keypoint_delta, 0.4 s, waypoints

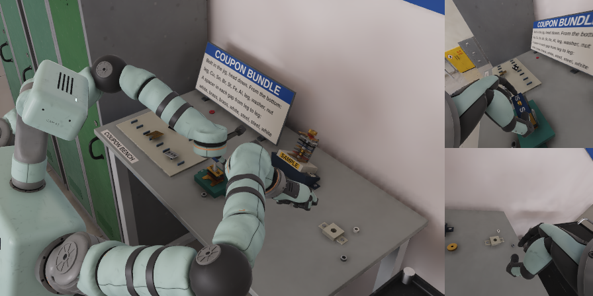R 159 781 806, 8 93 37, 98 0 -21, 11, tips 15 23 90, 14 56 91, 5 37 62. L -19 846 1060, 35 90 27, 62 0 -79, 27, tips 13 -13 91, 13 -67 91, 6 -38 53. Base. Camera 937, 0 61 79, 100 0 0

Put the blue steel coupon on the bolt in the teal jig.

R500500500504500499496500501t500500501i500500500m500500500 L500523501491500511510500487t500496499i500505499m500500500 B500500500
